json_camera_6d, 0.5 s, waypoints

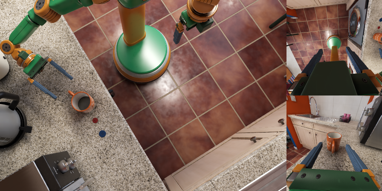R -301 -33 992, 77 62 13, -61 78 -12, 80. L 135 -183 777, 0 15 99, -85 52 -8, 80. Camera 1972, 0 -15 -99
{"right": {"position": [-0.301, -0.033, 0.992], "rotation": [0.176, -0.020, -0.984, -0.611, 0.782, -0.125], "gripper": 0.080}, "left": {"position": [0.135, -0.183, 0.777], "rotation": [0.522, 0.844, -0.125, -0.853, 0.516, -0.078], "gripper": 0.080}}

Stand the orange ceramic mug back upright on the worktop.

{"right": {"position": [-0.314, -0.048, 0.961], "rotation": [0.175, -0.024, -0.984, -0.608, 0.784, -0.127], "gripper": 0.080}, "left": {"position": [0.135, -0.183, 0.777], "rotation": [0.522, 0.843, -0.126, -0.853, 0.516, -0.078], "gripper": 0.080}}
